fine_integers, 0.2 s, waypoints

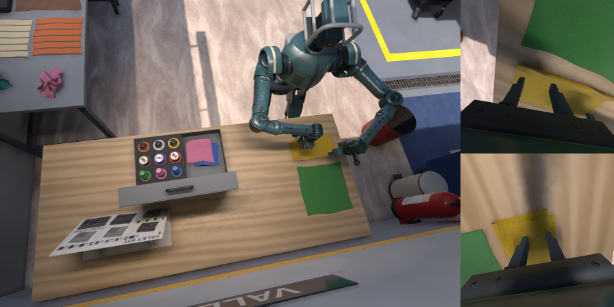R 405 -27 48, -3 0 -100, -100 0 3, 34. L 488 157 71, -19 2 -98, 14 -99 -5, 50. Base. Camera 797 -637 1287, -30 14 -94, 16 98 10
40529,-2673,4841,22123,-22041,-304,3436,48810,15677,7140,-30875,-2225,2912,5033,0,0,0

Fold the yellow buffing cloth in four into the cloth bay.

39767,-2608,4450,22215,-22157,-109,3436,48706,15520,7017,-31234,-475,2764,5033,2,-11,-1
